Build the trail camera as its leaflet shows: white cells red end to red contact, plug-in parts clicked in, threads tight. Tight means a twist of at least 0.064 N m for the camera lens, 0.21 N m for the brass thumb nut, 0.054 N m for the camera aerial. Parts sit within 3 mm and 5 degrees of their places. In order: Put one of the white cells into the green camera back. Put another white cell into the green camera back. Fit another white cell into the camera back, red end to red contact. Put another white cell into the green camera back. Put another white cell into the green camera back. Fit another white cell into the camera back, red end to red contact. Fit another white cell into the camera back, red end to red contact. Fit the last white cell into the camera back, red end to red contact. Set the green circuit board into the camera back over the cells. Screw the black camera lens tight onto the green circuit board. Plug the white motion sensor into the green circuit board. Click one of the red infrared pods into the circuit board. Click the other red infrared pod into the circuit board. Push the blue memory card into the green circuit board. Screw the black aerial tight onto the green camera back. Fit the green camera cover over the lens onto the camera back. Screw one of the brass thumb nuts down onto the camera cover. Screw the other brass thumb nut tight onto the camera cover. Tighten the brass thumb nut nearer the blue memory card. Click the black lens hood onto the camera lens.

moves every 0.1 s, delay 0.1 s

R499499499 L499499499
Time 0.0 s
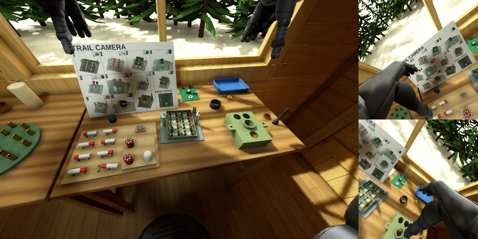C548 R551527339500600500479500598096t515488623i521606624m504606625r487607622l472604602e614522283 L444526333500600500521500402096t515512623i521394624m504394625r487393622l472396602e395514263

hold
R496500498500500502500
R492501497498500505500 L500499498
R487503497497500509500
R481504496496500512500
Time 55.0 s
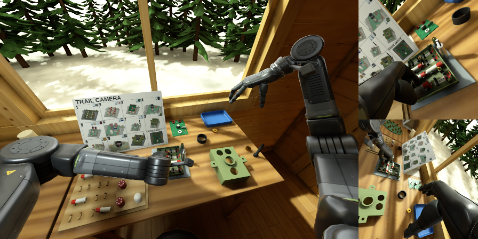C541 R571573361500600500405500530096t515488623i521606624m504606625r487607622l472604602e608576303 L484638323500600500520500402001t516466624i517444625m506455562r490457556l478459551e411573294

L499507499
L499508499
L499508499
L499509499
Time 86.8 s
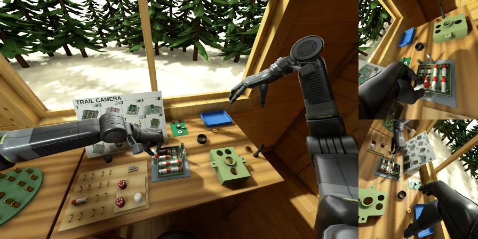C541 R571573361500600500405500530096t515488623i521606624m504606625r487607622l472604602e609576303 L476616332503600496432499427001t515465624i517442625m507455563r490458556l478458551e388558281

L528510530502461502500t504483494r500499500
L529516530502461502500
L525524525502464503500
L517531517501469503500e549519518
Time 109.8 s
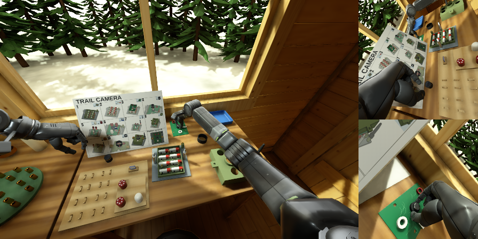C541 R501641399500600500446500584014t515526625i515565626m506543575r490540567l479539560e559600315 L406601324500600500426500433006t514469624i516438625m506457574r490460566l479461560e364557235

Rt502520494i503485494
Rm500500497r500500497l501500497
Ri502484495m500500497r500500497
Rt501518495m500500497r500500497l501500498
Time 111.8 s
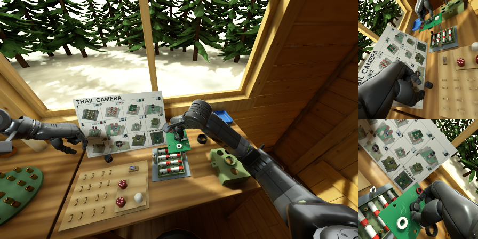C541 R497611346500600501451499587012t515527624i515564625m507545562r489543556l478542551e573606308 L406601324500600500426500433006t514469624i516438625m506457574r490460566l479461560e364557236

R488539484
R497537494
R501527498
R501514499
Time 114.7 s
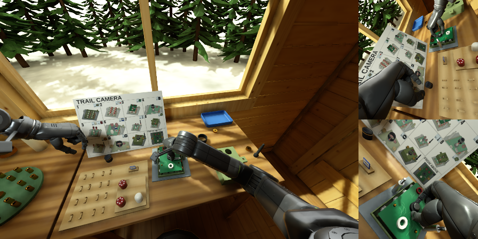C541 R491633338500600500453500588012t515527624i515564625m507545562r489543556l478542551e573617299 L406601324500600500427500432007t514469624i516438625m506457574r490460566l479461560e364557236

Rt500499500i500501500 L503509505500486500500t500511500i499488500
R501498500t500499500i500501500 L504513507500479500500
R501493500t500498500i500502500 L504516509500471501500i500497500
R502486499t500498500i500502500 L505518510500466501500
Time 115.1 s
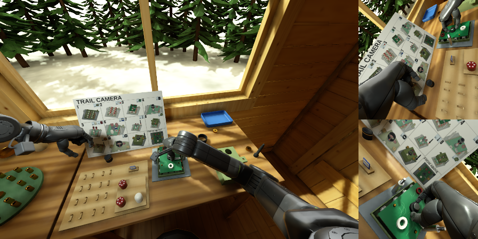C541 R491633338500600500453500588015t515525625i515566625m507545562r489543556l478542551e573617299 L407606327500600500446500416024t514480624i515425626m506457574r490460566l479461560e364558235

R509475500500498500500t500495500i500506500m500499504r500498502l500499501 L506518511500463500500t501501500
R518467501500495500500m500499506r500498506l501498505 L506518511501462500500
R535466502500492500500i500504500m500500506r500500505l500499504 L506518510501461500500
R551471503500489500500t500499500m499500506r500500503l500499503 L506517510501460500500e508506529
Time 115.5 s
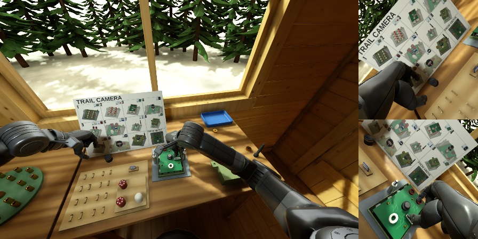C541 R496622338500600500449500586022t515521625i515572626m507544567r490541560l478540554e574614302 L409615331500600500497500400025t515481624i515425626m506457574r490460566l479461560e365560239

R561478503500487500500m499500505r500500502l500500502 L506517511500460500500e512505537
R564482503500486501500m500500502 L506518511500460501500
R564486503499485501500m500500502r500500502l501500502 L504519510500461501500
R565487503499484500500m500500502r500500502 L503519509500462501500
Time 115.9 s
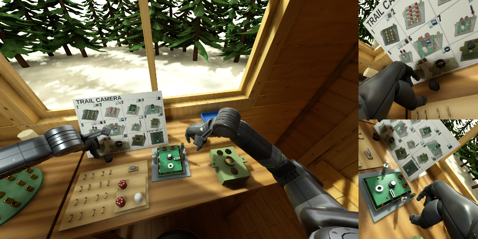C541 R521613340500600501434499575023t515520625i515573626m506544572r490541562l478540557e597605297 L410623336500600500552500414025t515481624i515425626m506457574r490460566l479461560e369563253

R565488503500484500500r500500502l500500502 L503519508500466500500
R565488503500484500500r500500502l500500502 L503518507500471500500e521512530
R564488503500485500500m500500501e536466466 L502516504500479501500e517508522
R564488503500485500500r500499501e528469469 L501513502500485501500
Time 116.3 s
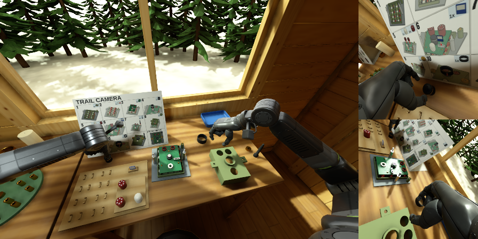C541 R548609341500600500418499557023t515520625i515573626m506544574r490541565l478540559e619591281 L411631339500600499585500447025t515481624i515425626m506457574r490460566l479461560e378569268

R564488502500485500500l501499500e519474476 L500508500
R562487502500486499500
R556489502500488499500 L499500499500500500500
R549491502499490500500
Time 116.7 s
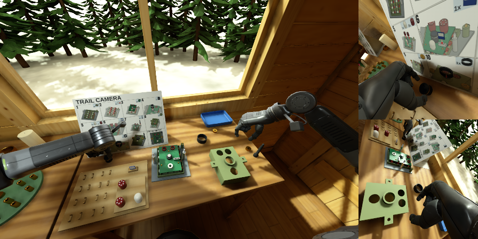C541 R575604343499600501408499540023t515520625i515573626m506544574r490540566l479539559e629580270 L412634340499600500589500455025t515481624i515425626m506457574r490460566l479461560e381571272

R538493501499492500500
R527494501500495499500
R514497499500497499500 L499499499
hold
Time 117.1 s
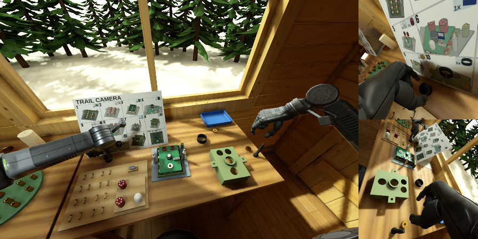C541 R590601344499600501405499531023t515520625i515573626m506544574r490540566l479539559e629578268 L412634340499600499589500455025t515481624i515425626m506457574r490460566l479461560e381571272

hold
hold
hold
hold
R498499500
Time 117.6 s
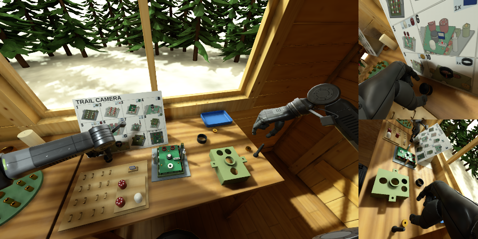C541 R591601343499600500405499530023t515520625i515573626m506544574r490540566l479539559e630578268 L412634340499600499589500455025t515481624i515425626m506457574r490460566l479461560e381571272

L498500500
hold
L498499499
hold
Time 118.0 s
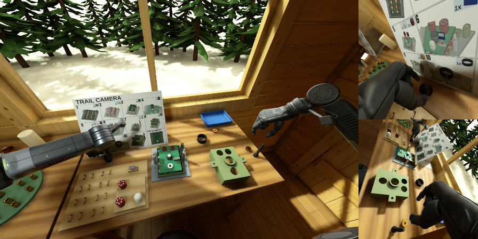C541 R590601344499600500405499530023t515520625i515573626m506544574r490540566l479539559e630578269 L411634340499600499589500455025t515481624i515425626m506457574r490460566l479461560e381571272

L499499499
L499503499501500499500
L499508499
L499512498
L499513499
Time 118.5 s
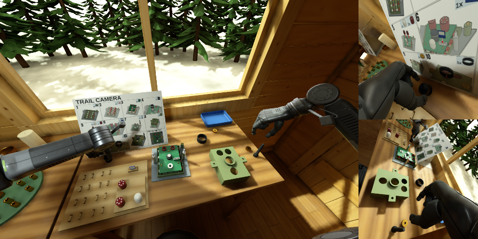C541 R590601344499600500405499530023t515520625i515573626m506544574r490540566l479539559e629578269 L411636340500600500589500455025t515481624i515425626m506457574r490460566l479461560e381571271

L499510499
hold
hold
hold
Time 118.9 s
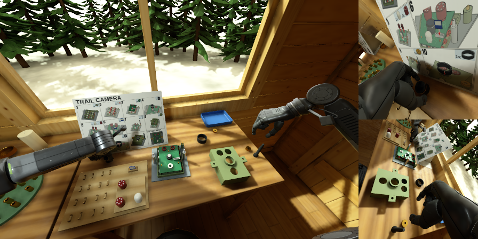C541 R590601344499600500405499530023t515520625i515573626m506544574r490540566l479539559e630578269 L411640339500600500589500455025t515481624i515425626m506457574r490460566l479461560e381574271

L500499500500499500500t500495500i500505500
hold
Li500506500
Lt500497500i500506500
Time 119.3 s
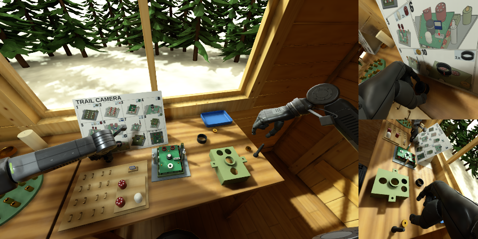C541 R590601344499600500405499530023t515520625i515573626m506544574r490540566l479539559e629578269 L411640340500600500590500456019t515477624i515429626m506457574r490460566l479461560e381574272

Lt500497500i500506500
Lt500497500i500506500
Li500504499
Lt500492498i501509497m500500498r500500498l500500498
Lt501486497i502513496m500500497r500500497
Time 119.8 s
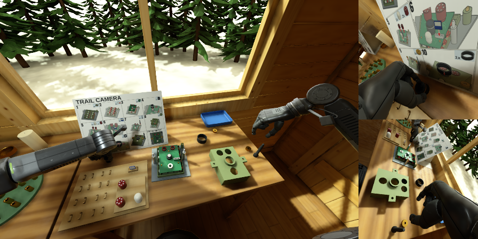C541 R590601344499600500405499530023t515520625i515573626m506544574r490540566l479539559e629578269 L411640340500600500590500456016t515476625i515433626m506457574r490460566l479461560e381574272

Lt501485496i502513496m500500497r500500497l501500497
Lt501485496i502514496m500500497r500500497
Lm500500497r500500497l501499497
L499498499m500500497r500500497
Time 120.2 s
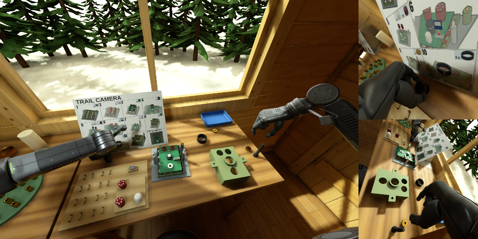C541 R590601344499600500405499530023t515520625i515573626m506544574r490540566l479539559e630578269 L411640340500600500590500456014t515475624i515434625m506457571r490460563l479461557e381574272

L499492499m500500497r500500497l500500498
L500484499m500500497r500499497l500500498
L505474499501498499500
L514466499501495499500m500500497r500499498l500499498
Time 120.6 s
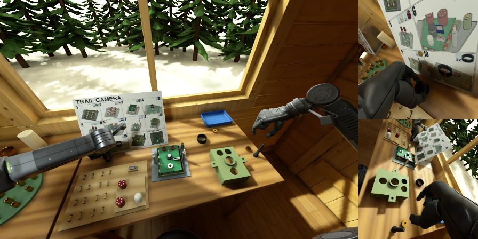C541 R590601344499600500405499530023t515520625i515573626m506544574r490540566l479539559e630578269 L411637339500600500590500456014t515475624i515434625m506456567r490460559l479460553e381572271

L532464499500491500500e518486524
L548467499499488500500e532479537
L558474499499486500500m500499499r500499499l500499499e543469543
L561480499500484500500e550462542
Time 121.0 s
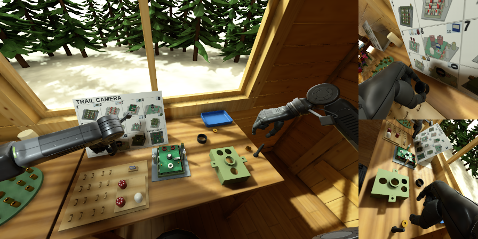C541 R590601344499600500405499530023t515520625i515573626m506544574r490540566l479539559e630578269 L424623339501600501594500467014t515475624i515434625m506456564r490459557l479459552e388566280

R499499499 L561484499500484500500e557463538
L562485498499483500500m500499499r499499499e563463532
L561488498499483500500e568464525
L563490498500484500500e572470519
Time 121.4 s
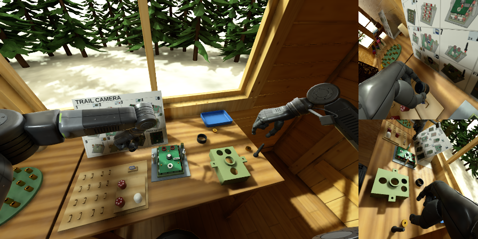C541 R590601343499600500405499530023t515520625i515573626m506544574r490540566l479539559e629577268 L450616339500600500600500490015t515475624i515434625m506455563r490458556l478459551e411551296

L564494498500485500500e565497514
L563499498500485499500e558526512
L554511497500487499500e551536508
L540521498500490499500
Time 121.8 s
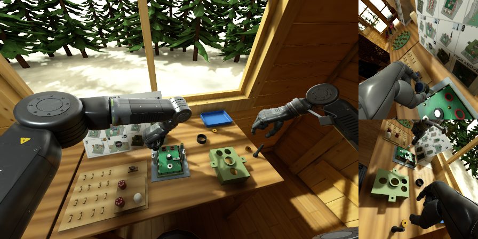C541 R590602344499600500405499530023t515520625i515573626m506544574r490540566l479539559e629578269 L477614338499600500599501514015t515475624i515434625m506455562r490457556l478459551e438549303

L522525498500495499500
L508524499500498500500e511524498
L500514499
hold
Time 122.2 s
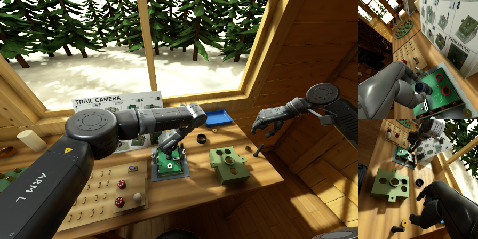C541 R590601343499600500405499530023t515520625i515573626m506544574r490540566l479539559e629577268 L489623338500600500597501523015t515475624i515434625m506455562r490457556l478459551e450560303

L499499499501500499500
hold
hold
hold
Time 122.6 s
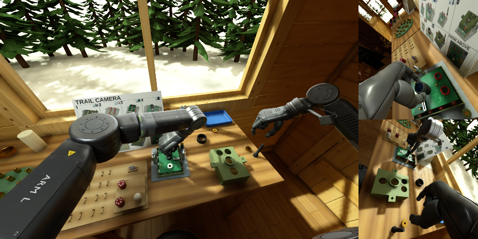C541 R590601343499600500405499530023t515520625i515573626m506544574r490540566l479539559e629577269 L489625338500600500597500524015t515475624i515434625m506455562r490457556l478459551e450561303

L498500498
L498501497
L498502497
L499503498
L499504499
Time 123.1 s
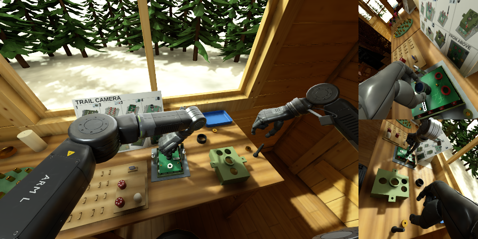C541 R590601343499600500405499530023t515520625i515573626m506544574r490540566l479539559e629577269 L489626337500600500597500524015t515475624i515434625m506455562r490457556l478459551e449562303

L499504499
L499504499
L499503499e503507500
L499499499e502500500
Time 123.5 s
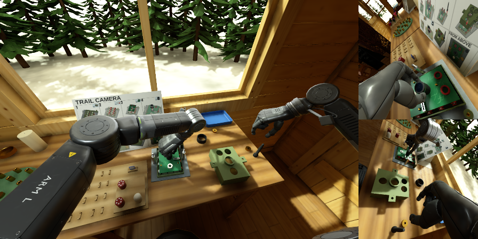C541 R590601343499600500405499530023t515520625i515573626m506544574r490540566l479539559e629577269 L489628337500600500597500524015t515475624i515434625m506455562r490457556l478459551e449563303

hold
hold
hold
hold
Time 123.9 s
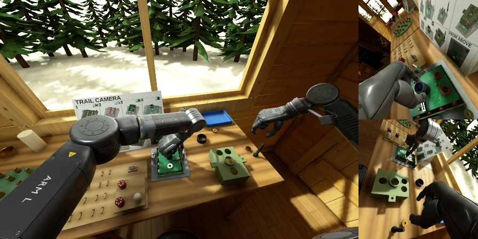C541 R590601343499600500405499530023t515520625i515573626m506544574r490540566l479539559e629577269 L489627337500600500597500524015t515475624i515434625m506455562r490457556l478459551e449563303

hold
L499499500500514500500e496505500
L499499500500529500500
L499500500500542500500t502487497i502513496e479504500
L499500501500551500500i502512497e471509499
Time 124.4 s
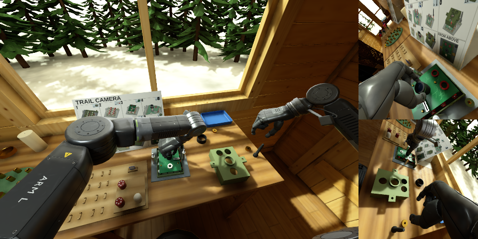C541 R590601343499600500405499530023t515520625i515573626m506544574r490540566l479539559e629577269 L489628337500600500600500496015t515475624i515434625m506455562r490457556l478459551e446564303

L499499501500555500500t502488498e466506498
L500499501501556500500
L500500501501555500500
L500500501500555500500
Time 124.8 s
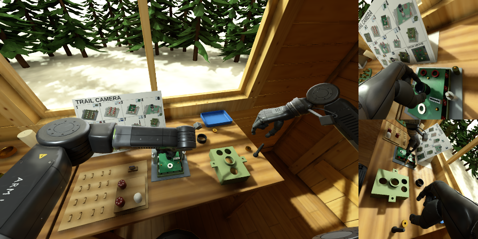C541 R590601343499600500405499530023t515520625i515573626m506544574r490540566l479539559e629577269 L489627338500600500566500425016t515475624i515434625m506455562r490457556l478459551e432564302

L501500501499556500500
L501500500500556499500e457489485
L501500500500555499500
L501500499500554499500i501510497e469488485
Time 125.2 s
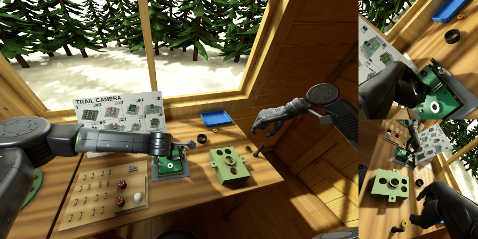C541 R590601344499600500405499530023t515520625i515573626m506544574r490540566l479539559e629578269 L489628338500600500491500400016t515476624i515435625m506455562r490457556l478459551e414559297

L501500499500547499500
L501500499500539499500
L501500499500535499500
L500500499500533499500
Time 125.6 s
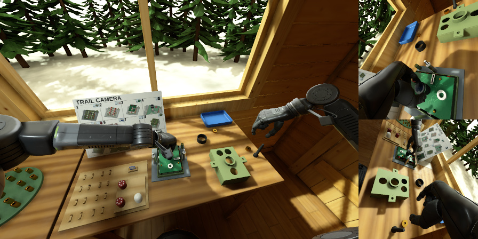C541 R590601344499600500405499530023t515520625i515573626m506544574r490540566l479539559e629578269 L490628338500600500432499427016t515476624i515435625m506455562r490457556l478459551e404554293

L500500499500530500500
L501500499500529500500e498521500
L501500499500530500500e499539500
L500500499500536499500e504549500
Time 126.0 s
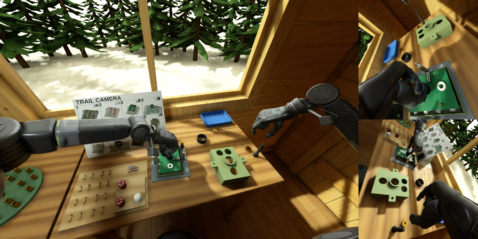C541 R590601344499600500405499530023t515520625i515573626m506544574r490540566l479539559e629578269 L490628338499600500407499463016t516476625i515435625m506455562r490457556l478459551e403555292

L500500498500542499500e515547503
L500500498500546499500
L500500498500551500500
L500500497500555500500
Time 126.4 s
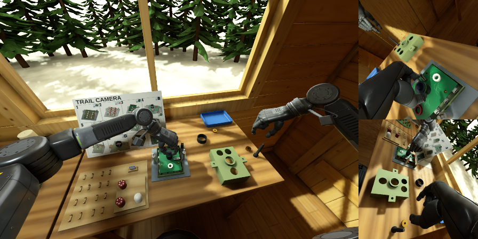C541 R590601344499600500405499530023t515520625i515573626m506544574r490540566l479539559e629578269 L490628338500600500403500523016t517476625i515435625m506455562r490457556l478459551e409573294

L499500497500557500500t499488497
L499500498500557501500e562492516
L499500498500558501500
L499500498500550501500
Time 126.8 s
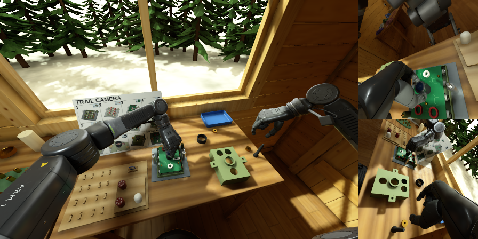C541 R590601344499600500405499530023t515520625i515573626m506544574r490540566l479539559e629578269 L490628337501600500451500587015t517475624i515434625m506455562r490457556l478459551e431573301

L499499498499535501500
L498499498500524501500t498489497i502512497
L498500498500520501500
L499499498500519502500
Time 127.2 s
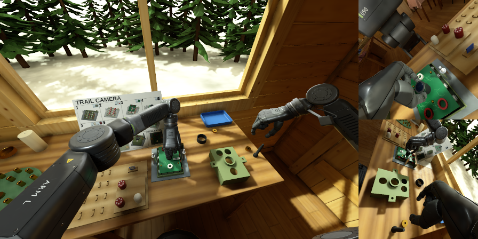C541 R590601343499600500405499530023t515520625i515573626m506544574r490540566l479539559e629578269 L489628337501600500498500600015t516475624i515434625m506455562r490457556l478459551e446571302

L499499498500519501500
L499500498501526501500e516491501
L498499499501540501500e518484501
L498499499500541501500
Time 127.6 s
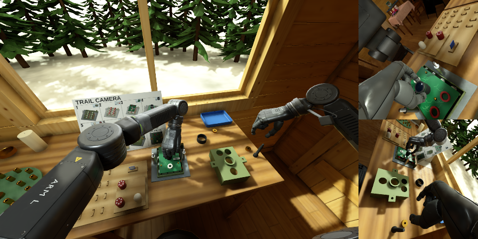C541 R590601343499600500405499530023t515520625i515573626m506544574r490540566l479539559e629577268 L489628337500600500532500595015t516475624i515434625m506455562r490457556l478459551e452568302

L499499499500524501500
hold
L499500499500501500500
hold
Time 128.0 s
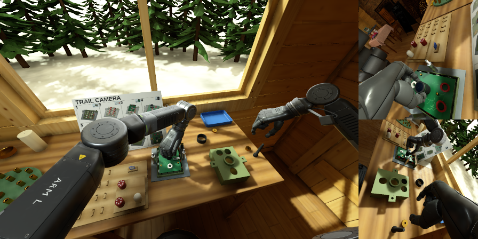C541 R590601343499600500405499530023t515520625i515573626m506544574r490540566l479539559e629577269 L489628337500600500559500580015t515475624i515434625m506455562r490457556l478459551e455565302

hold
L499499499500499500500t500494499i501506499
L499499499500497500500t500499500i500501500
L499500499500486500500t500501500i500499500
L499500500500472500500t500502500i500499500
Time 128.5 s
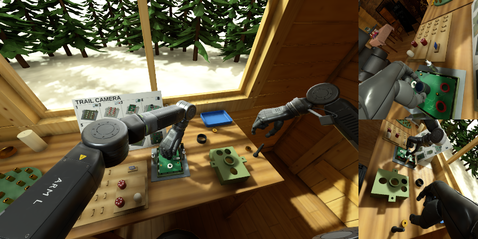C541 R590601343499600500405499530023t515520625i515573626m506544574r490540566l479539559e629577269 L489628337500600499558501581016t515475624i515433626m506455562r490457556l478459551e455565302

L499499500501458500500t500502500i500498500e490505501
L500499500501449500500t500503500i500498500
L499499500500444499500t500504500i500494499m500501504r500501502l500501501
L499500499500444499500t500503500m500501506r500502506l501502505e448507499
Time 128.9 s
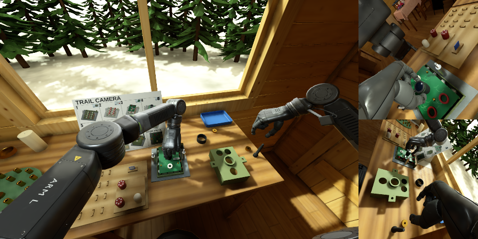C541 R590601343499600500405499530023t515520625i515573626m506544574r490540566l479539559e629578269 L489628337499600500506500600020t515478624i515430626m506455562r490457556l478459551e449568302

L498499499500444500500i500496500m500500506r500500505l500501504
L499498498500443500500m500500506r500501503l500501503
L499498498501443499500m500501505r500500502l500500502e439502484
L499498498501443499500i500501500m500501504r500500502
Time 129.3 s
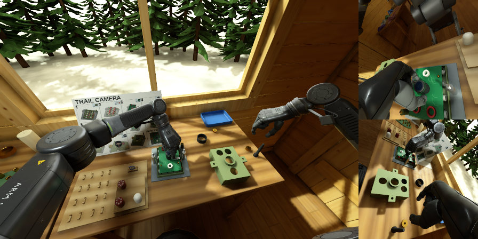C541 R590601343499600500405499530023t515520625i515573626m506544574r490540566l479539559e629577268 L489628337499600500430500572025t515481624i515425625m506456570r490459561l478460555e426571300

L499498498501448499500r500499503l501500502e453491482
L500499498501452499500r500500502e464481486
L500499499501457499500m500500501r500500502l500500502
L500499499500464499500l500500502e488472495
